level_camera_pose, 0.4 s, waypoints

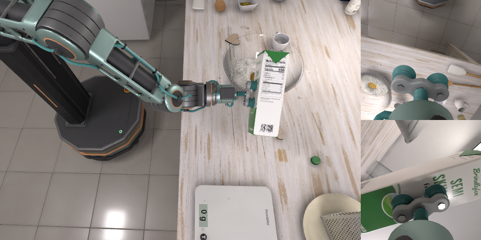R 171 564 364, 100 0 -2, 2 -53 85, 0. L -93 383 741, 0 100 0, 4 0 100, 40. Camera 1562, -5 89 45, 100 6 0
R543641341600500498502447585000 L477596435500600500504500600040

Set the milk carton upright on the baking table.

R531642332600498498500417555000 L476596435500600500504500600040
